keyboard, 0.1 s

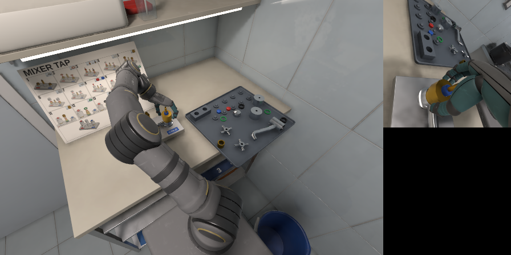R -103 511 501, 0 100 0, 98 0 -19, 47, tips 13 9 104, 20 69 105, 5 69 105. Base. Head -34 50. Camera 591, 0 76 64, 100 0 0

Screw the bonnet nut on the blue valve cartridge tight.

> q11
